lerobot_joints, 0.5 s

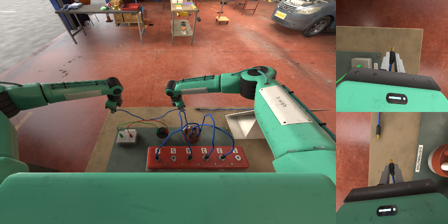R joints 85 14 -113 80 79 -85 -36, 623 -103 96, 4 -39 -92, -96 -26 7, 14. L joints 86 48 -108 99 72 -88 -44, 578 354 136, -3 36 -93, 99 -12 -8, 14. Torso joints 777. Base. Head 0 53. Camera 132 2 710, 60 0 -80, 0 -100 0
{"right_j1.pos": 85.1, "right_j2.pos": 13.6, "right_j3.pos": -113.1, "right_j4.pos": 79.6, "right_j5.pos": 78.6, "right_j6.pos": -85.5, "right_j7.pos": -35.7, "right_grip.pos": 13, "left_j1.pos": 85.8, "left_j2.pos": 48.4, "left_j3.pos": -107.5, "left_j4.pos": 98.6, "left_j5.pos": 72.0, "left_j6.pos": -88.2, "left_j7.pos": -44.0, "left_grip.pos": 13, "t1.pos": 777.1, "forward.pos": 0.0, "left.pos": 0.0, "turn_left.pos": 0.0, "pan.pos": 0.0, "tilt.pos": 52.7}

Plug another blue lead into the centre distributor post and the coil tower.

{"right_j1.pos": 85.6, "right_j2.pos": 27.8, "right_j3.pos": -105.5, "right_j4.pos": 91.7, "right_j5.pos": 87.5, "right_j6.pos": -78.0, "right_j7.pos": -50.5, "right_grip.pos": 0, "left_j1.pos": 90.1, "left_j2.pos": 49.0, "left_j3.pos": -99.4, "left_j4.pos": 101.8, "left_j5.pos": 91.2, "left_j6.pos": -86.1, "left_j7.pos": -62.8, "left_grip.pos": 0, "t1.pos": 778.5, "forward.pos": 0.2, "left.pos": 0.0, "turn_left.pos": 0.0, "pan.pos": 0.0, "tilt.pos": 52.6}
